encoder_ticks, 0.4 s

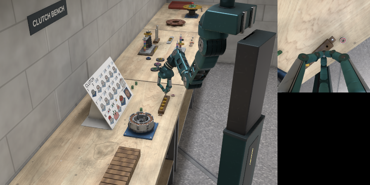R joints 41 30 77 39 -96 110, 486 -258 931, 0 0 -100, -79 -62 0, 5, tips 0 -9 152, 10 6 152, -10 6 152. Torso joints 760. Base. Camera -523 1303 1905, 54 -69 -47, -79 -61 -2
2510,2392,2925,2494,952,3297,5,0,-9,152,10,6,152,-10,6,152,760,0,0,2048

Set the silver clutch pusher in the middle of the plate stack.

2408,2302,3150,2492,866,3427,0,0,0,146,-4,-2,144,3,-2,144,760,0,0,2048
